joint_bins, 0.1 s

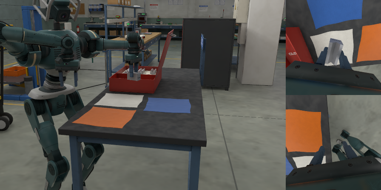R joints 122 47 -112 127 -72 79 -56, 344 -162 161, -1 0 -100, -76 -65 0, 59. L joints 86 49 -73 107 91 -103 65, 443 218 164, 1 0 -100, 14 -99 0, 36. Torso joints 384. Base. Camera 1499 -964 503, -62 74 -28, 77 64 1

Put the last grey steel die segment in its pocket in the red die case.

128 128 128 128 128 128 128 137 128 137 131 137 131 126 118 0 128 128 128 128
